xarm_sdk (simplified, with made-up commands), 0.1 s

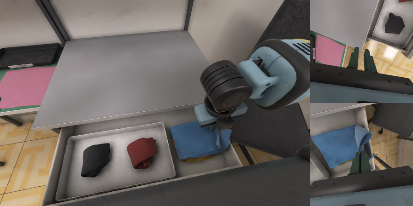R 368 -237 140, 0 -32 -95, -1 -95 32, 3. L 433 299 298, 34 -10 -94, -94 -7 -33, 15. Base. Head -10 55. Camera 226 -13 516, 56 -10 -82, -18 -98 0
right.set_servo_cartesian([367.5, -237.2, 139.6, 161.4, -0.3, -0.4])
right.set_gripper_position(21)
left.set_servo_cartesian([432.7, 298.7, 298.0, -160.4, -6.9, -88.3])
left.set_gripper_position(115)
base.move(0.0, 0.0, 0.0)
head.move(-10.1, 55.1)

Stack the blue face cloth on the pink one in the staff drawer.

right.set_servo_cartesian([367.9, -223.0, 135.9, 159.1, -0.4, -0.4])
right.set_gripper_position(0)
left.set_servo_cartesian([432.7, 298.7, 297.7, -160.4, -6.9, -88.3])
base.move(0.1, 0.0, 0.0)
head.move(-10.1, 55.0)
